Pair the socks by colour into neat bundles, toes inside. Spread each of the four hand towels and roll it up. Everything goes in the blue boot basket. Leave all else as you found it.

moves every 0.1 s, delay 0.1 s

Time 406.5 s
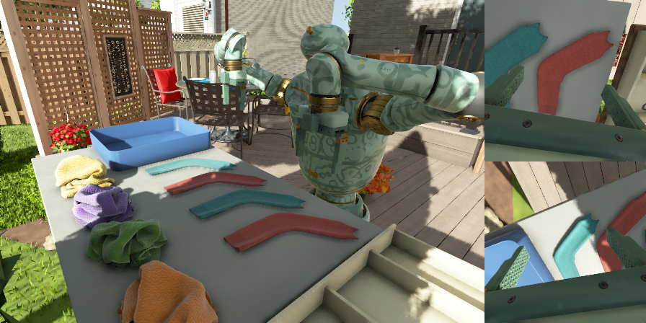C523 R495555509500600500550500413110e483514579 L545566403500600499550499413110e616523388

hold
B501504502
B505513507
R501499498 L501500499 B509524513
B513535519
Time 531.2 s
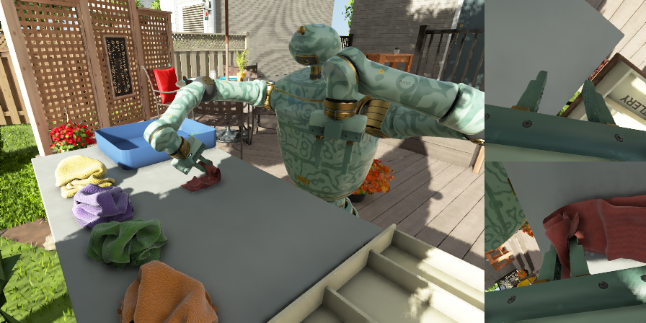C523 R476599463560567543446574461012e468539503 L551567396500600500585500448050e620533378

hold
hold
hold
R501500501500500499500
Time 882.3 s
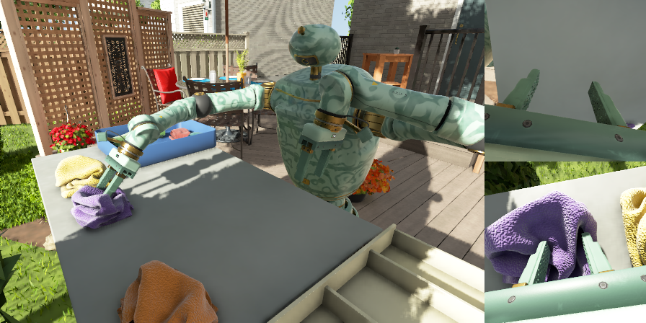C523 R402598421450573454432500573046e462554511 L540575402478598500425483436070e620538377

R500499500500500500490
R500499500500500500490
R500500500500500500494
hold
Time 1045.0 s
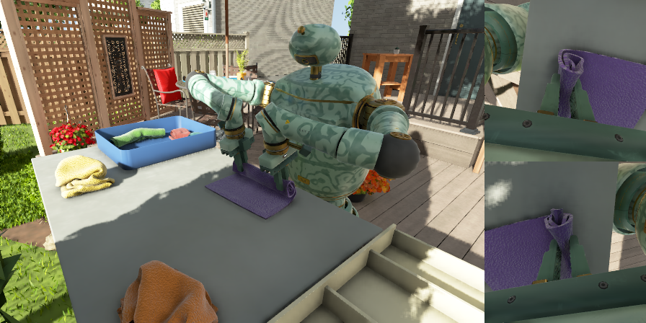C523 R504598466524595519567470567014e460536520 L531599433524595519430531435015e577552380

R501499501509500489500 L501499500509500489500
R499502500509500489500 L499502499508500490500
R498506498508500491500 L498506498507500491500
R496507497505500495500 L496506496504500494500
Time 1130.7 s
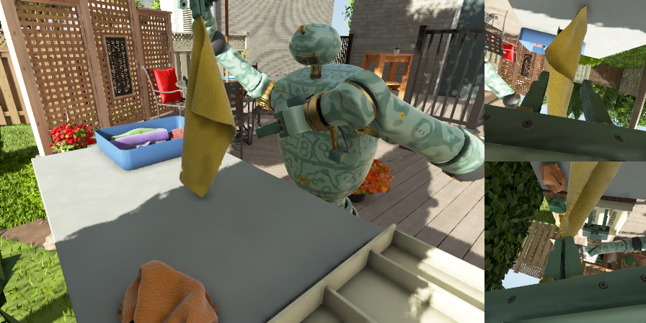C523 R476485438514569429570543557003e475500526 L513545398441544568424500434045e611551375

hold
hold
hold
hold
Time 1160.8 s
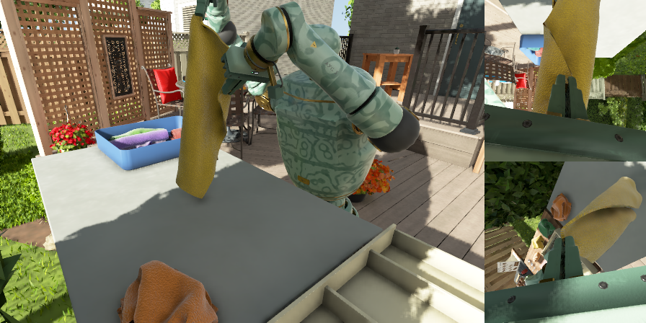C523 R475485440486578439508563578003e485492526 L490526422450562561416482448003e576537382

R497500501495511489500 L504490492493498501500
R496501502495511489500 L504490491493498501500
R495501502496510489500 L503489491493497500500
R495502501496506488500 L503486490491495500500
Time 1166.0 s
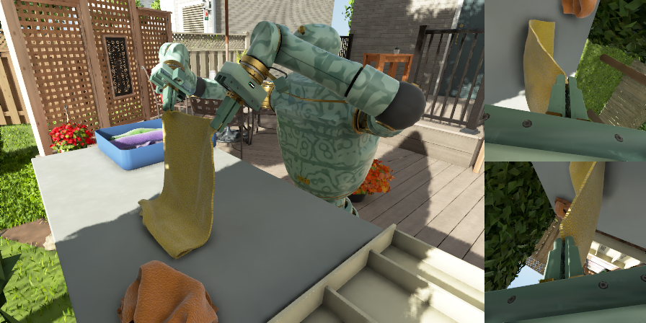C523 R454544438506561421564559550003e454543547 L487546396448580470437441450003e578528383

R521524516507501496500 L521524517505499493500
R521523516507502496500 L521524517505499493500
R520523517507502496500 L521523517504500493500
R520522516507501496500 L520522516504500494500
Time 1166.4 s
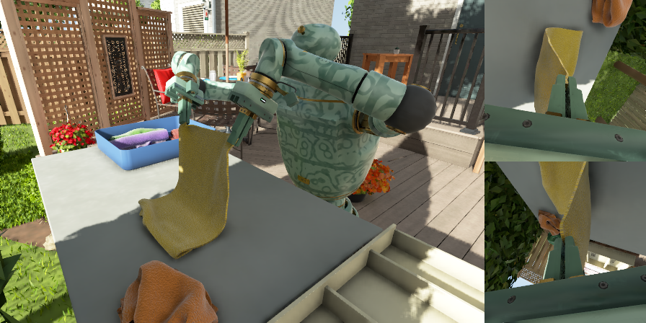C523 R463555445507568427568550554003e454545552 L496557403457587475432450446003e582529382

R512513510505501497500 L512513510503500496500
L504504503
hold
hold
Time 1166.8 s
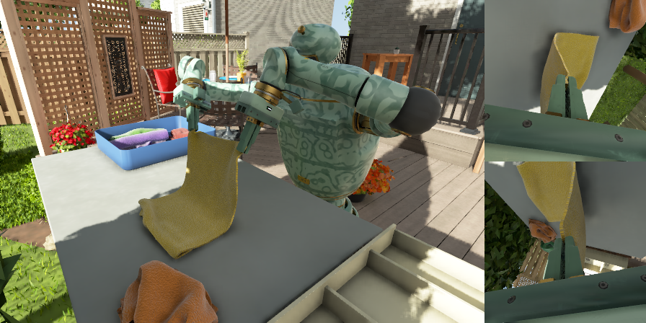C523 R466559448509571430570545555003e454546553 L499560406460589477431454444003e583529381

hold
hold
hold
L501499500
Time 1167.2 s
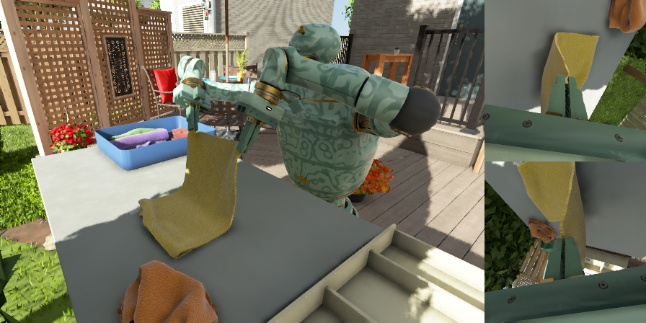C523 R466559448509571430570545555003e454546553 L499560406460589477431454445003e583529381

hold
hold
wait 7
R493488494498499502500 L492487494498500502500
R485476488495499505500 L484474488496500505500
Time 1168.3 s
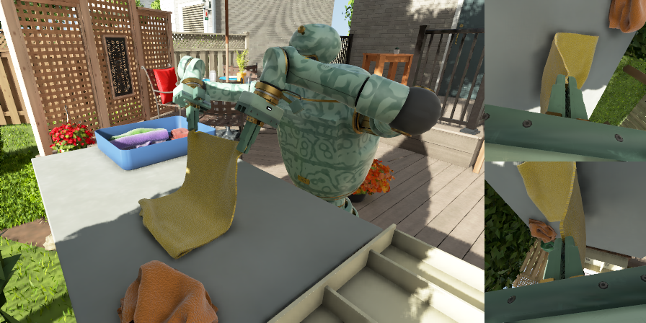C523 R466558448508571430570546555003e454545552 L499559405459588477431454445003e582529382

R482471485494500506500 L482470485495500507500
R482471485494500507500 L482470485495500507500
R482471485494500507500 L482470485495500507500
R481471486494500507500 L482471486494500508500
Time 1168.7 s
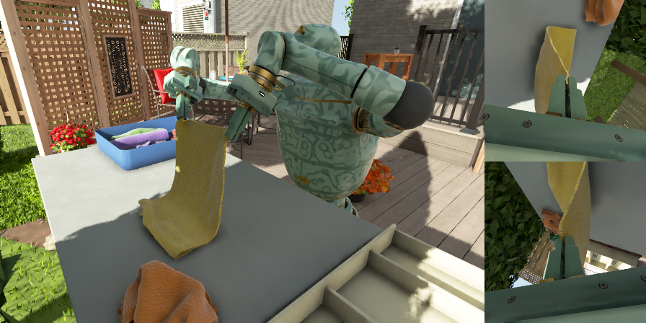C523 R458546441503565424564557552003e454541547 L491547399452583471435444448003e579526384

R481470486494499507500 L482470486494500508500
R482469485494499507500 L482469485494501508500
R481467485493500508500 L481466484494501509500
R480463484492501509500 L479462484493500510500
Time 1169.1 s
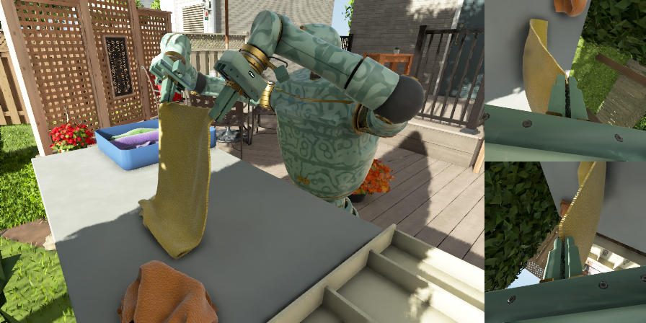C523 R449533434498559419557567547003e455536540 L482534392443574465442433454003e575524386

R480462484492501510500 L479460484492500511500
R479461484492500510500 L479459484492501511500
R479461484492500510500 L480460483492501511500
R480462484492501510500 L481461484492500511500
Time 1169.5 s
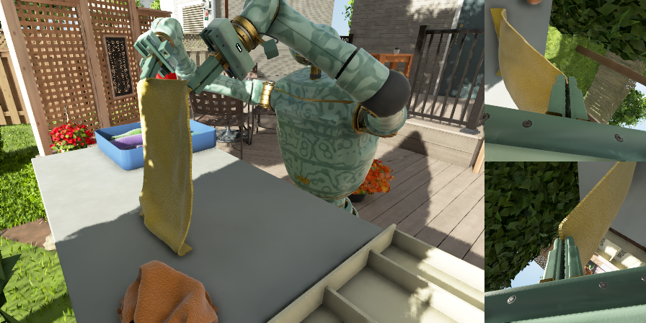C523 R440516427491548413547579539003e458530532 L473517385433562459452421461003e569521390

R484468486493501509500 L484468487493500510500e493492508
R488476490494501507500 L487476490494500508500
R489479491494501507500 L488478491494500507500
R488480491495501507500 L488479492494500507500
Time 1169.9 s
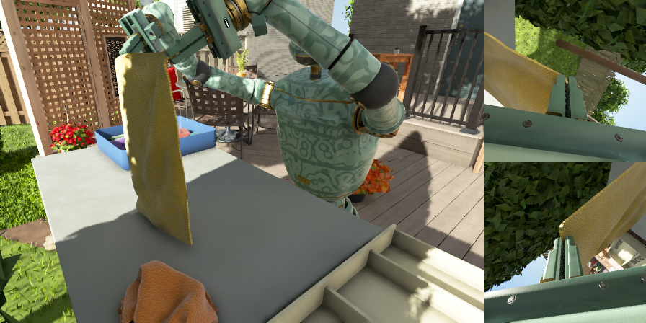C523 R433503421485538409537588531003e461525525 L465504379426549454462413469003e566518394

R489480491495501506500 L489479492495500507500
R490481491495501506500 L489480491495500507500
R490488492496502505500 L490487492496500505500
R490495493497502504500 L491494494497500504500
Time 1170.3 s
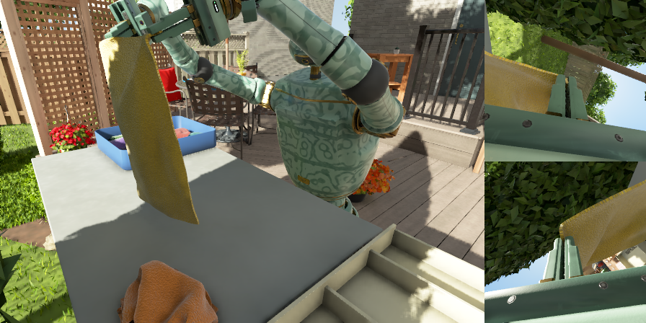C523 R428496417481531407530592524003e464523519 L460496375422539451470408476003e562517397

R491498493498501504500 L492498493497500504500
R492498494498500504500 L492498493497500504500
R493497494497501504500 L492498494497500504500
R492498495497501503500 L493498495497500503500
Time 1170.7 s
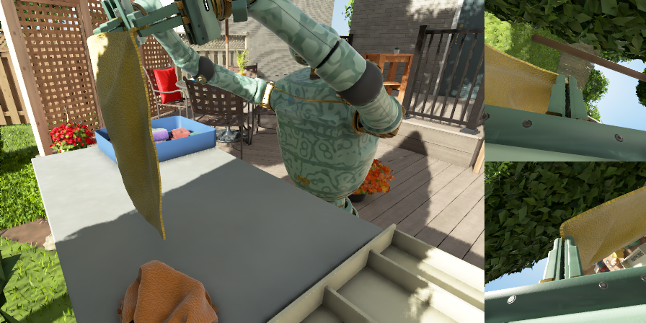C523 R424495414478526406525595521003e466523516 L456495372420532449475405479003e560519398

R495499496 L496498497
hold
hold
hold
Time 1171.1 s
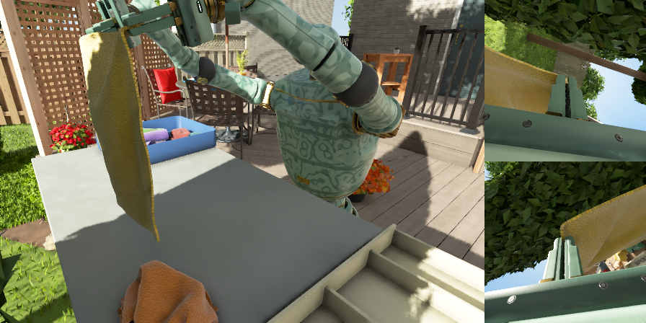C523 R422495412477524406523595519003e467523514 L454495370420530449476405481003e560519398

L501499500500500501500
hold
hold
L501499501
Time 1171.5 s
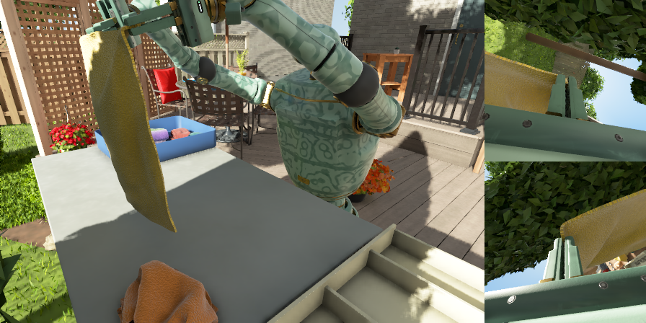C523 R422495412477524406523595519003e467523514 L454495370419530449477405481003e560519398

hold
hold
hold
hold
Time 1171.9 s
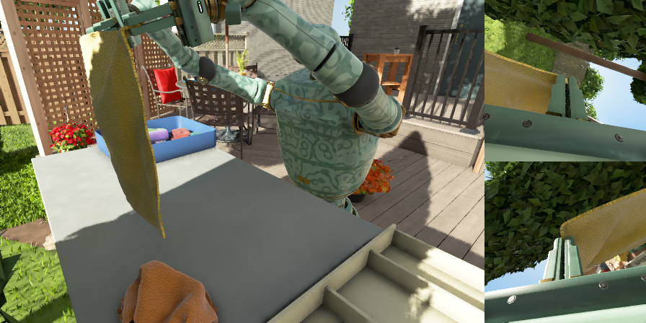C523 R422495412477524406523595519003e466523514 L454495370419530449477405481003e560519398

hold
hold
hold
hold
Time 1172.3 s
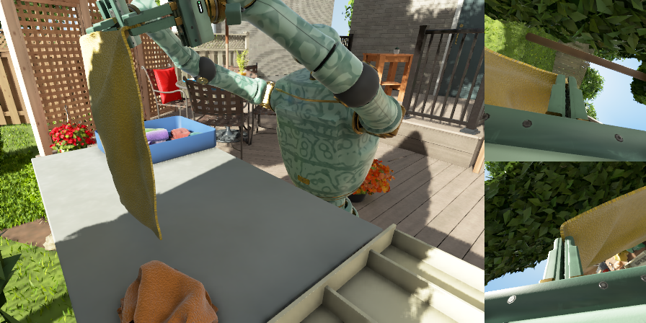C523 R422495412477524406523595519003e467523514 L454495370419530449477405481003e560519398

hold
hold
hold
hold
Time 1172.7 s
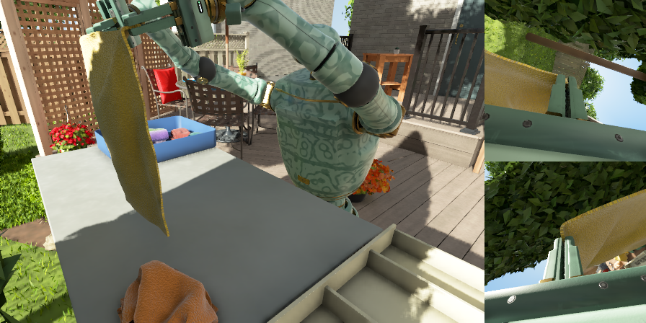C523 R422495412477524406523595519003e467523514 L454495370419530449477405481003e560519398

hold
hold
hold
hold
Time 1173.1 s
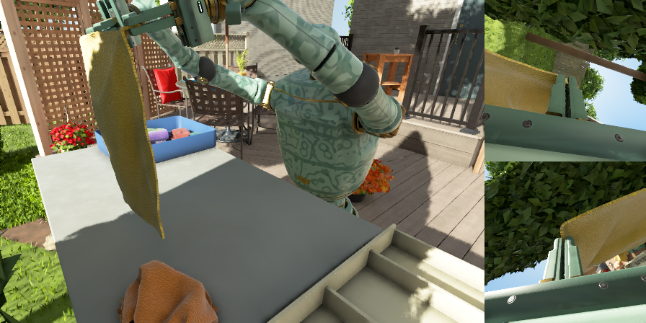C523 R422495412477524406523595519003e467523514 L454495370419530449477405481003e560519398

hold
hold
hold
hold
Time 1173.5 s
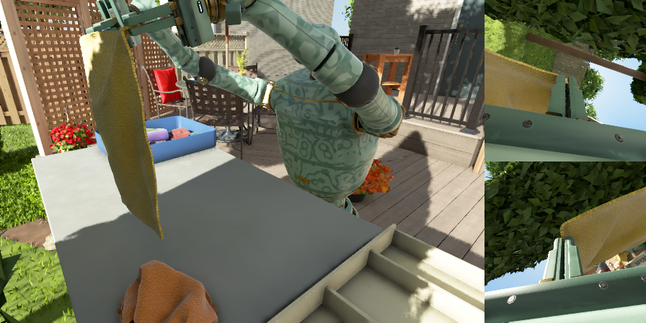C523 R422495412477524406523595519003e467523514 L454495370419530449477405481003e560519398

hold
hold
hold
hold
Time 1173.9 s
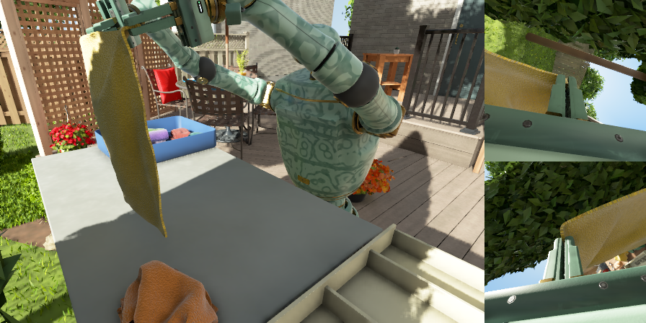C523 R422495412477524406523595519003e467523514 L454495370419530449477405481003e560519398

hold
R497500498499501502500 L497500498499500501500
R493502495499502503500 L493502494498500502500
R492503493498502503500 L491503493497500503500
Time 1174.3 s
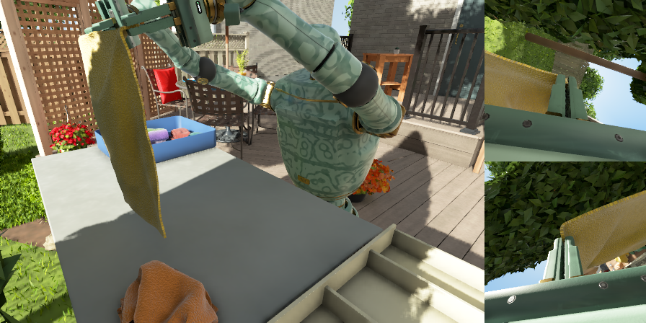C523 R420495411475523406522596518003e467523513 L453496369419528448478404482003e559520399

R492502493498502503500 L492502493498500503500
R491501494498502503500 L492502494498500503500
R492501494498502503500 L493502494498500503500
R492502493498502503500 L493502493498500503500
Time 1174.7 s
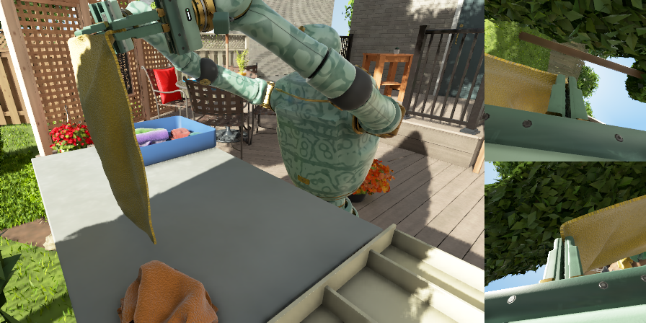C523 R416496408472519406518597514003e469523509 L449497366418523448482403485003e557522400

R492502494499502503500 L493502493498500503500
R495503497 L495503496
R499503499 L498503499499500501500
R500503500 L500503500
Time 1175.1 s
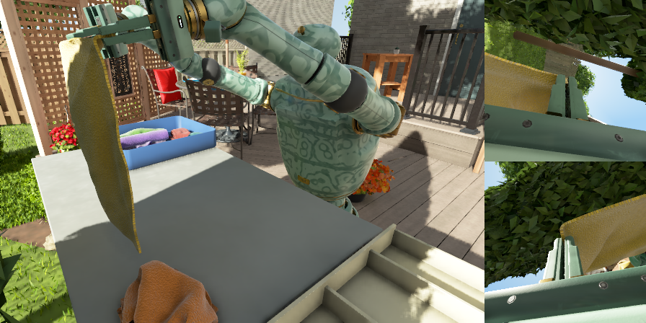C523 R414498406470518406516598513003e471523506 L446499364417520448484402487003e555523400

R499503500 L501503500
R499504500 L500503500
R501504501 L500503501
R503503503500500499500 L503504503501500499500
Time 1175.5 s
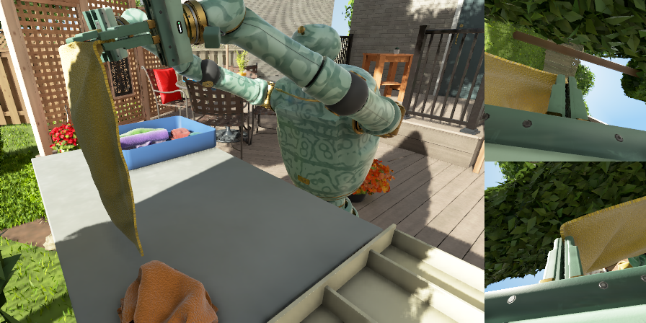C523 R413500405470518406516598513003e470525507 L446501364417520448484402487003e556524399

R506503505501499498500 L507504505501500498500
R508504506501499498500 L508504506501500498500
R508505506501499498500 L508505506502500498500
R507505506502499498500 L507505506502500498500
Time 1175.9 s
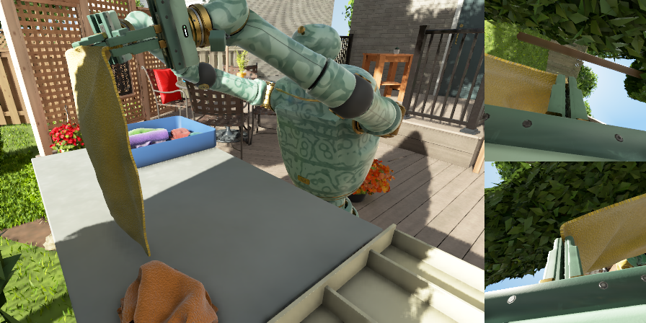C523 R416502408471520406519597515003e466528512 L449503366418524448481403485003e558525397

R508504506502499498500 L508504506502500497500
R511504508502499497500 L510504508503500497500
R511504510503499496500 L512504510503500496500
R512504510503498495500 L512504510503500496500e509495495
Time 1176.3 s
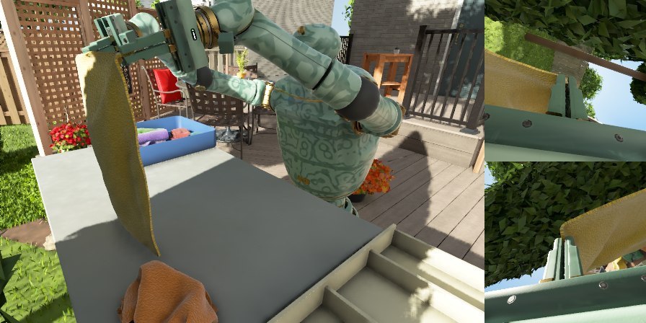C523 R420505411473525407523595519003e463529517 L453506369419530449477405481003e561526394

R513503509503498495500 L512503509504500496500e507493497
R512503510503499495500 L513504509504500495500
R513503510503499495500 L513504511504501495500
R513505510503498495500 L512505510503500495500
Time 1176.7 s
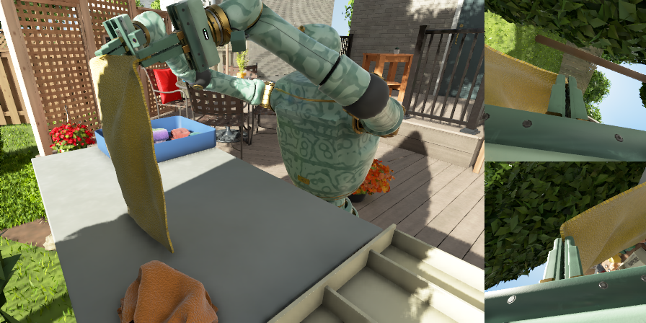C523 R425507415477531408530592523003e461529522 L458508373421538451471407476003e564524392

R512504510503498496500 L512504509503500495500
R512503510503498495500 L513504510504500496500
R513503510504498495500 L513504510504500496500
R514507510504499495500 L513507510504500495500
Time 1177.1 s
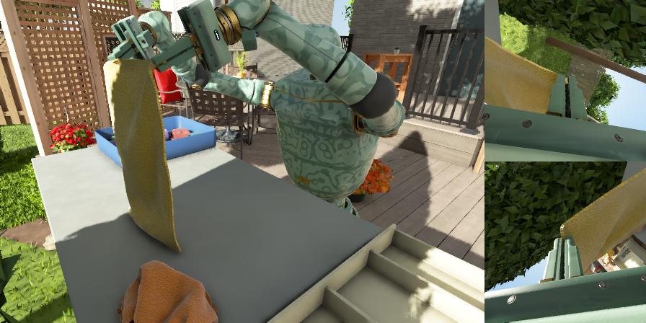C523 R430509419482537409536589529003e459529526 L463510377424545453465411471003e567523391

R513511510504499494500 L512511510504500494500
R512513510504499494500 L512513510504499494500
R513513510504499494500 L513513511504499494500
R513512511504499494500 L513513510504500494500
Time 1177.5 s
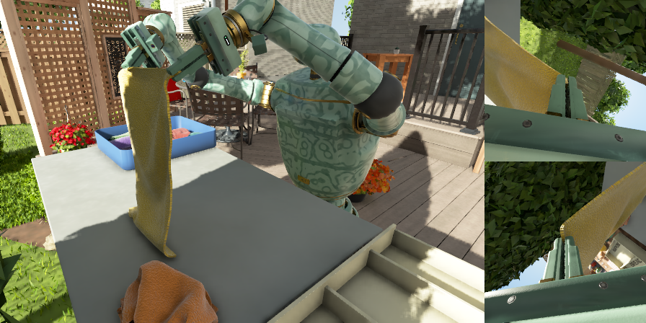C523 R435514423486543411543584534003e458531531 L469515381428553455458416466003e569523390

R514512511504499494500 L513513510505500494500
R514512510504499494500 L513513511505499494500
R512511509504498495500 L512511510504499494500
R508506506502499497500 L508506506
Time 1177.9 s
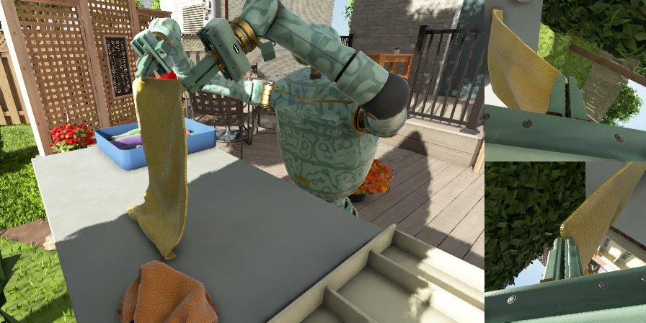C523 R441520428492549413549578539003e456533535 L474521385434562458452422461003e571523388

L503502502501500498500
hold
hold
L501499501
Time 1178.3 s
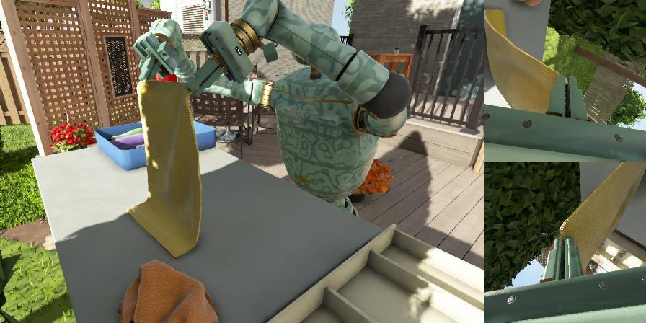C523 R442521428492550414550577540003e456533535 L474522386435564459450423460003e571523388

hold
hold
hold
R502501502501500499500 L502501502501500499500
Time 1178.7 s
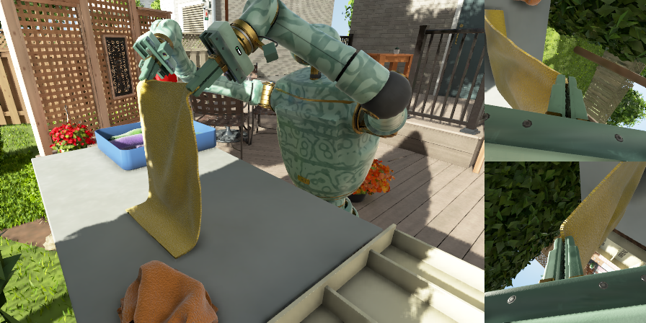C523 R442521428492550414550577540003e456533535 L475522386435564459450423460003e571523388

R508509507503500496500 L509509507503500497500
R515518512505500494500 L516518512505500494500
R519522514506499493500 L519522515506500492500
R520522515506499492500 L519522515506500492500
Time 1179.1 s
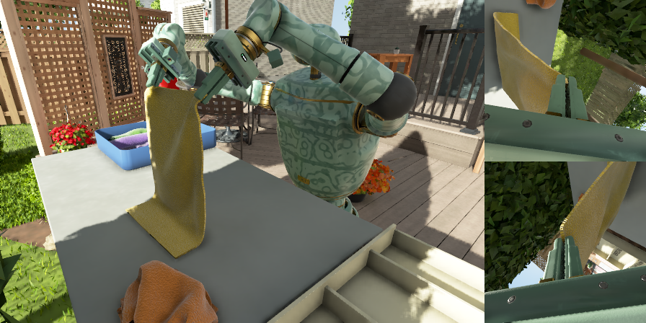C523 R447528432496555417555571544003e455535539 L480529390440570463445429455003e574523387

R519522514506500492500 L519522515506501492500
R519522514506500492500 L520523515506501492500
R520523515506500494500e498506513 L520524516506500493500
R520524516506500495500e499503514 L520525515505499493500
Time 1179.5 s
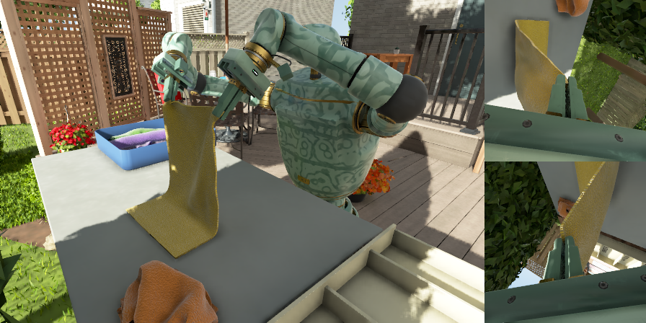C523 R455538438502562422562560550003e454539545 L488539396447579469438439450003e579525384

R520525516506501495500e499505513 L521526516505500493500
R520525516506501496500 L521525516504500493500
R520526515507501496500 L521526515504500494500
R520525516507501495500 L520525515504500494500
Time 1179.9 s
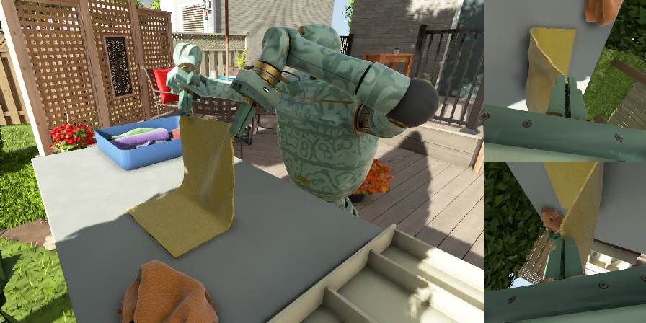C523 R464549445505569428567551553003e454541551 L497550403454585474433448447003e583526382

R521525516506501495500 L520526515505500493500
R519524516506501496500 L520525515505500493500
R521526516508500496500 L522526517505500493500
R522527517509500497500 L522527518505500494500
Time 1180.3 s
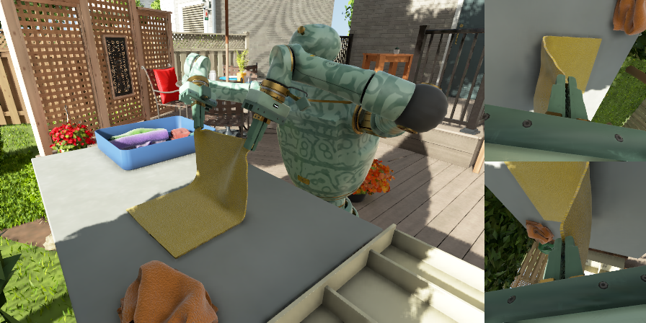C523 R472561452509575435571541557003e454545555 L506562410463591480429458444003e586528380

R522527518510500497500 L522527518505501493500
R522527518510500497500 L522527518505501493500
R522527517510500497500 L522527517506501493500
R523528518510500497500 L523528518506501493500
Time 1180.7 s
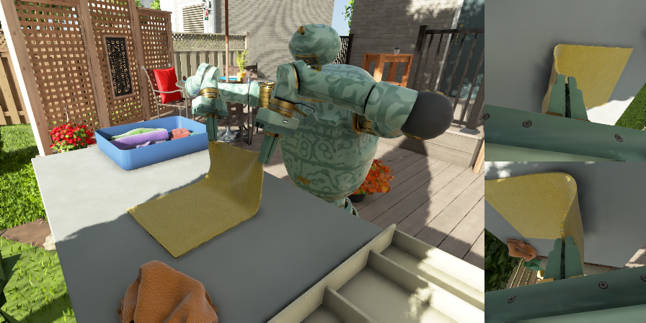C523 R482573460511584446573530562003e454547556 L516575417472595487425470442003e588532379

R522527518510500498500 L523527518505501493500
R522527518510500498500 L522526518505501493500
R522526518510500497500e500502496 L522526517505501493500
R522526518510500497500 L522526517505501493500
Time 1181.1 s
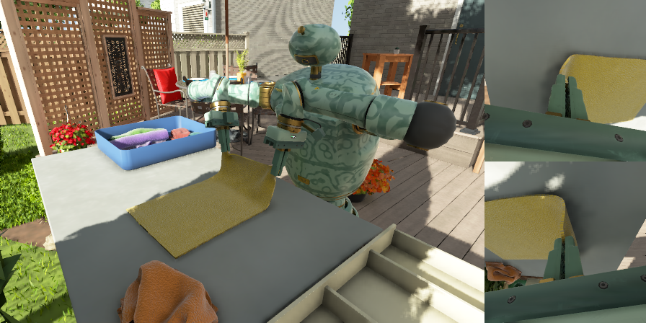C523 R491586468514590459574518565003e453549555 L526587425481598495421482441003e589537378

R520522516510500499500 L519523516505501494500
R517520514511499501500 L517520514505501495500
R515518513511499501500 L516518512504501495500
R516517513511499501500 L516517512504501495500
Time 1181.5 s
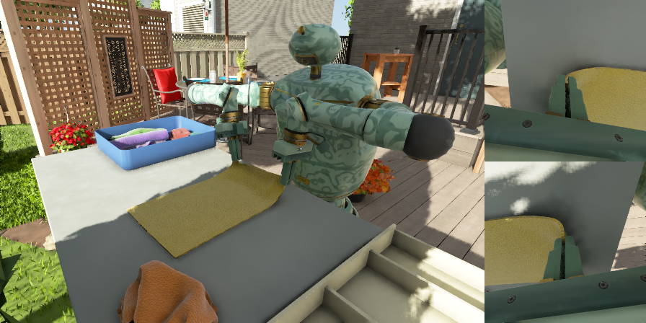C523 R499595474514595474574507567003e453550550 L533596431489599501419492441003e590542377

R516518514511499502500 L516517513504501495500
R514516512510499502500 L515516512503500495500
R509509508507499501500 L509510507502500497500
R503503503
